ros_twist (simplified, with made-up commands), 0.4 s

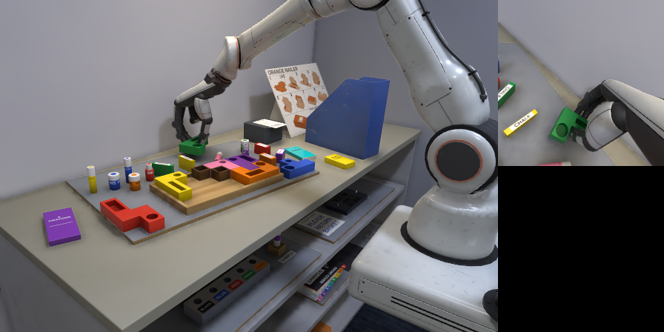R 780 -53 811, 0 0 -100, 99 14 0, 29, tips 21 41 176, 33 91 178, 8 92 177, -14 58 81, -30 58 74. Base. Camera 13 748 1158, 53 -76 -36, -81 -58 3

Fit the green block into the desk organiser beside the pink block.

twist: {linear: {x: -0.047, y: 0.025, z: 0.128}, angular: {x: -0.02, y: 0.00, z: -0.61}}
gripper: {position: 0.014}
thumb: {thumb_x: 0.000, thumb_y: 0.000, thumb_z: 0.000}
index: {index_x: 0.000, index_y: 0.000, index_z: 0.000}
middle: {middle_x: 0.000, middle_y: 0.000, middle_z: 0.000}
ring: {ring_x: -0.002, ring_y: 0.004, ring_z: -0.003}
little: {little_x: -0.001, little_y: 0.002, little_z: -0.004}
cmd_vel: {linear: {x: 0.000, y: 0.000}, angular: {z: 0.000}}
